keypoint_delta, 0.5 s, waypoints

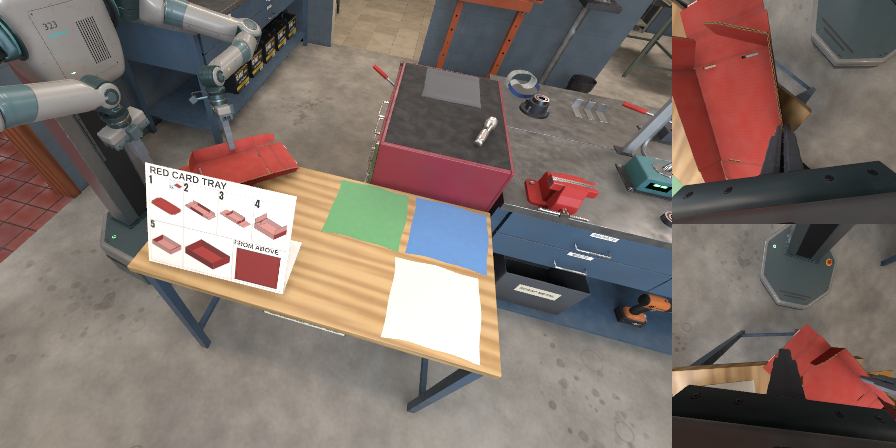R -555 712 790, 4 99 14, 39 -14 91, 0. L -357 816 1031, 15 95 -27, -48 31 82, 2. Base. Camera 1650, 6 78 62, 100 -8 0

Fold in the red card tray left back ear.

R500500500499501496502499504 L499500500487508524515491478 B500500500
